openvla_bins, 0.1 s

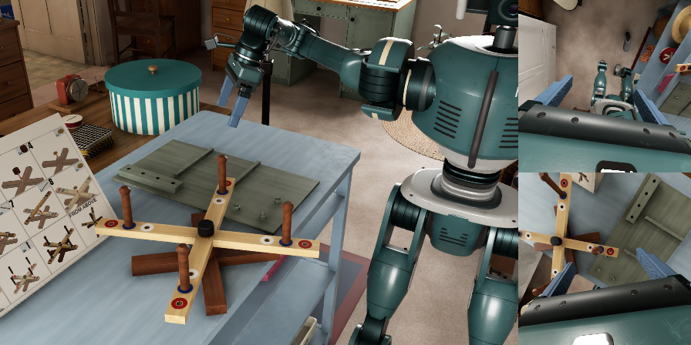R -71 -140 1200, -36 85 39, -26 -49 84, 110. L 501 -56 799, -2 87 50, -90 -24 37, 110. Base. Camera 1604, 2 -87 -50

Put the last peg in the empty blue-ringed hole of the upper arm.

129 127 128 129 124 126 254 128 128 128 128 128 128 255 128 128 128
